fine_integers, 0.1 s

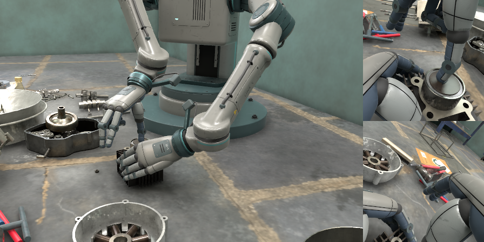R 610 42 122, 20 6 -98, 96 -22 18, 93, tips 15 -11 122, 24 104 119, 6 105 123, -9 31 78, -18 32 70. L 565 60 56, -47 -59 -66, -79 62 0, 93, tips 18 14 121, 23 -102 119, 5 -98 124, -12 -98 120, -28 -103 97. Camera 1218 459 420, -87 -38 -32, -41 91 2
61024,4202,12160,23747,19088,2947,9310,1487,-1088,12186,2379,10398,11895,583,10496,12260,-868,3109,7811,-1829,3212,7003,56542,6030,5594,10153,-20982,4685,9310,1789,1375,12082,2257,-10247,11936,477,-9759,12392,-1154,-9769,11994,-2803,-10277,9741

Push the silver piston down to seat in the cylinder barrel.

60821,4170,11255,23582,19031,3045,9310,1504,-815,12275,2395,10422,11873,577,10542,12241,-868,3080,7752,-1799,3235,7041,56537,6053,5421,10165,-20951,4673,8392,1284,-1822,12281,2034,-7373,12321,534,-8112,12372,-1093,-9282,12095,-2798,-10273,9743
